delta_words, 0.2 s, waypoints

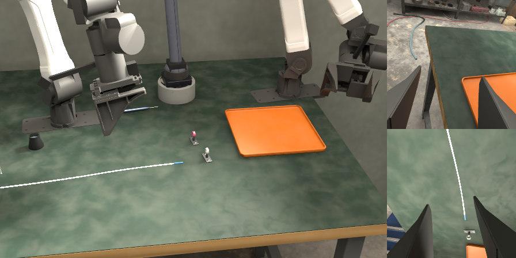R -176 532 836, 21 96 -19, -23 23 94, 55. L 370 525 982, -21 32 -92, -98 -5 20, 75. Camera 642, 0 54 84, 100 -1 0

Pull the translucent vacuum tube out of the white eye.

done
